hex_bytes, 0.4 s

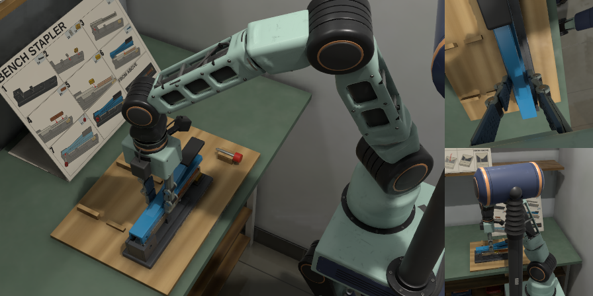R -129 950 710, 1 100 2, 88 0 -47, 32. Camera 1909, 0 74 67, 100 0 0

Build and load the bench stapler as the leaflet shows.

7F781184680A810802FF3
